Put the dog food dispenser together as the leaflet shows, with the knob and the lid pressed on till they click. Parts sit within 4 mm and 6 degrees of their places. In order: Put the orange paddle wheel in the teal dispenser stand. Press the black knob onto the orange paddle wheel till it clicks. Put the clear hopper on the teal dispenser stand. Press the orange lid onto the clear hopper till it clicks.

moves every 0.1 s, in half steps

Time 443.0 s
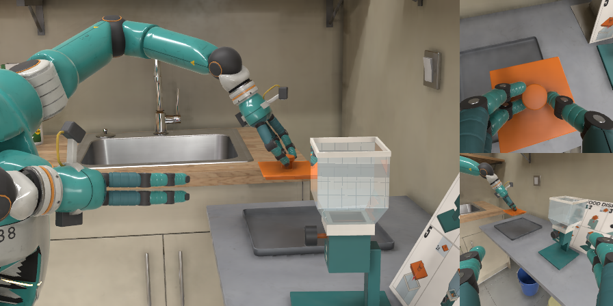C513 R468562474564517575577492436126t500425646i512574647m488574647e393617431 L526580597552584486475499403022t500520646i512479647m488482646e431520645

L504408455500502500500
L504414445500502500500
L506420434499502498500
L507428425497502500500
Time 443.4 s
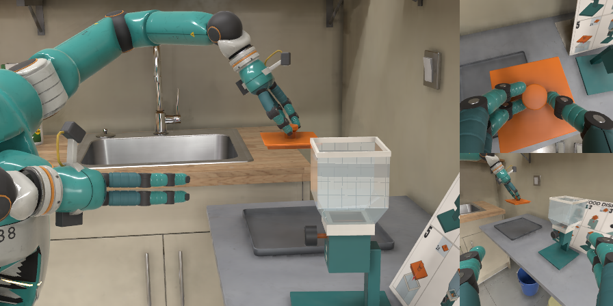C513 R468562474564517575577492436126t500425646i512574647m488574647e393617431 L527562585553584485473499404022t500520646i512479647m488482646e435518642

L505436419e545472467
L506444414500502500500
L506448408499502498500
L505460406
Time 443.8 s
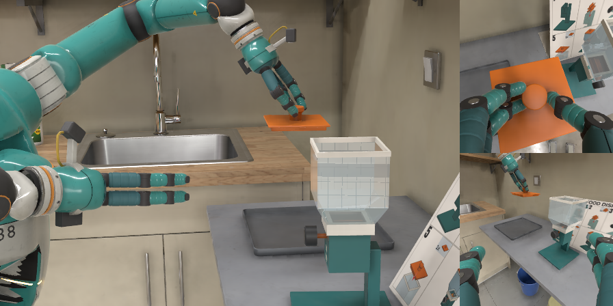C513 R468562474564517575577492436126t500425646i512574647m488574647e392616432 L527550566552584484472499404022t500520646i512479647m488482646e446512634

L505462406499502498500
L506464404
L507466402499502498500e544464438
L506470401499504498500
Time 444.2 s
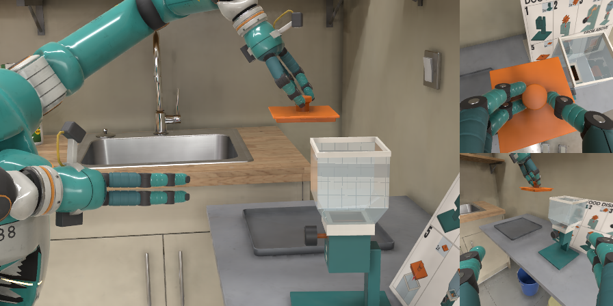C513 R468562474564517575577492436126t500425646i512574647m488574647e392616432 L528543545553583483471499404022t500520646i512479647m488482646e457505621

L505474402
L503484400
L503498403499502498500
L502512419
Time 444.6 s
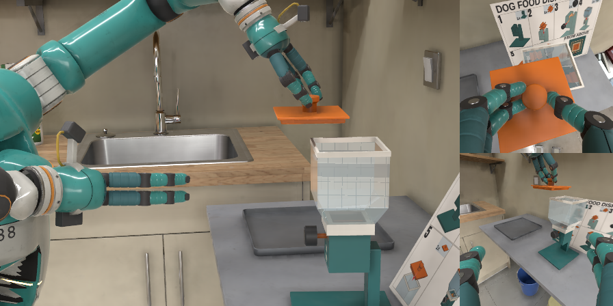C513 R468562474564517575577492436126t500425646i512574647m488574647e392616432 L528541524553583482469499405022t500520646i512479647m488482646e465500606

L502520439
L501514467
hold
hold
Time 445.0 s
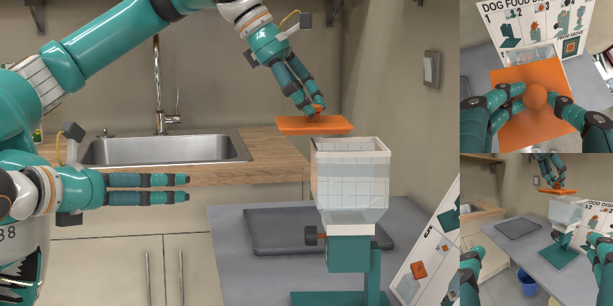C513 R468562474564517575577492436126t500425646i512574647m488574647e392616432 L529543518553583481469498405022t500520646i512479647m488482646e468500599

hold
hold
hold
L503502500
Le498494497
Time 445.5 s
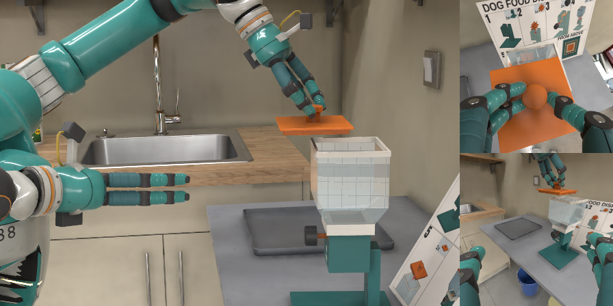C513 R468562474564517575577492436126t500425646i512574647m488574647e392616432 L529544518553582481469498405022t500520646i512479647m488482646e468500599

hold
hold
hold
hold
L520502493
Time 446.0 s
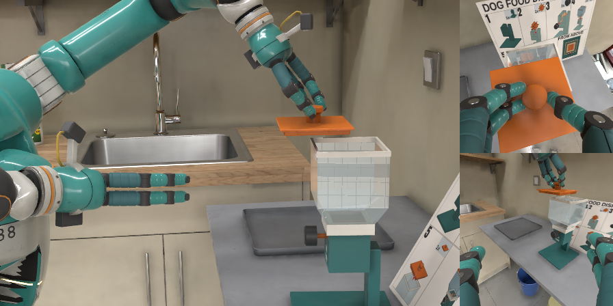C513 R468562474564517575577492436126t500425646i512574647m488574647e392616432 L529544518553583481469498405022t500520646i512479647m488482646e468499599

L536506485
L542508483502502499500
L539508486
L533506488
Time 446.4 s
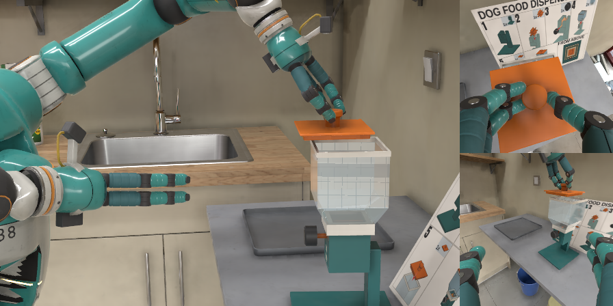C513 R468562474564517575577492436126t500425646i512574647m488574647e392616432 L537545515553583481468499405022t500520646i512479647m488482646e471501594

L527506490502500499500
L518506491
L514506495502502499500
L508508497
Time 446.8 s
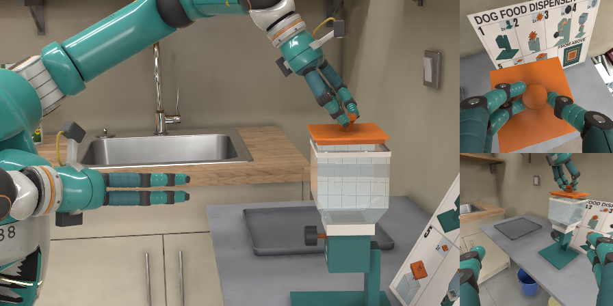C513 R468562474564517575577492436126t500425646i512574647m488574647e392616432 L542547513553583482467500405022t500520646i512479647m488482646e473503590

L503510500
L500512500
L500512500i500511496
L500512500
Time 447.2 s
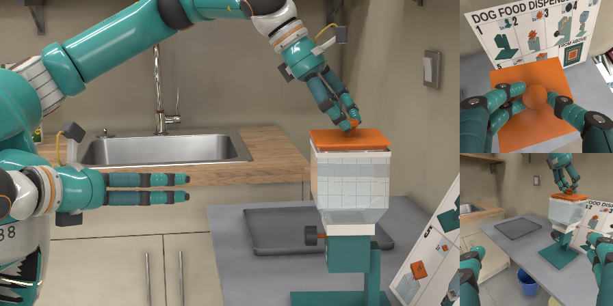C513 R468562474564517575577492436126t500425646i512574647m488574647e392616432 L542549513553583482467500406022t500520646i512479647m488482646e474504590

L500510500
L500508500
hold
L500502500
